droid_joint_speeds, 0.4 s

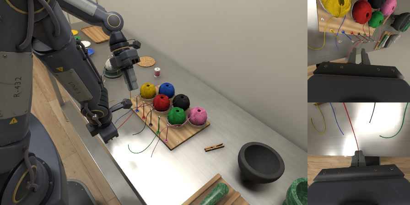R joints -38 33 -29 136 43 10 -27, 332 -95 31, 15 23 -96, -4 -97 -24, 0. L joints 0 46 24 89 5 48 25, 483 -45 140, -10 -63 -77, 21 -77 60, 15. Torso joints 505. Camera 158 -535 609, 48 55 -68, 77 -64 3

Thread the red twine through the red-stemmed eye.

[-0.15, 0.08, -0.01, 0.10, 0.03, -0.14, 0.10, 0.79, -0.34, -0.23, -0.27, 0.14, -0.26, 0.03, 0.39, 0.84, 0.000]
